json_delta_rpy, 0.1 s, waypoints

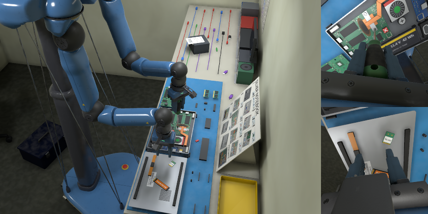R 434 -248 111, 0 0 -100, 100 -1 0, 44. L 457 -2 168, 0 0 -100, -68 -73 0, 33. Base. Camera 618 -1194 1259, -15 73 -67, 98 19 -1

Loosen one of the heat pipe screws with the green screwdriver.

{"right": {"position": {"x": 0.2, "y": 0.0, "z": -0.1}}, "left": {"position": {"x": 0.4, "y": 0.1, "z": 2.7}, "rotation": {"roll": -0.2, "pitch": 0.1, "yaw": -0.2}, "grip": 0.26}, "base": {"forward": 0.0, "left": -0.1, "turn_left": 0.0}}
